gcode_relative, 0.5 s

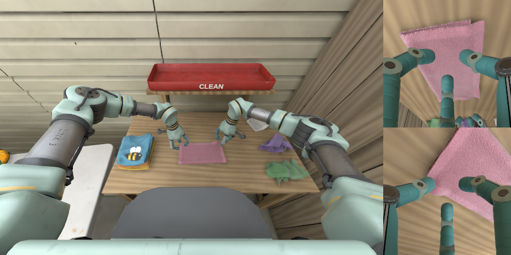R 549 -179 85, -9 15 -98, -19 97 17, 36, tips 0 -26 147, 22 13 147, -23 13 147. L 523 62 86, -4 -20 -98, 93 35 -11, 36, tips 0 26 147, 23 -13 147, -23 -13 147. Base. Head 0 48. Camera 106 0 701, 66 0 -75, 0 -100 0

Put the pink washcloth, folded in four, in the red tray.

T1 G91 G1 X1.0 Y10.9 Z2.8 A-1.8 B-5.3 C20.1 S35.4
T2 G91 G1 X-28.7 Y-14.4 Z2.8 A2.5 B-1.0 C10.0 S36.0
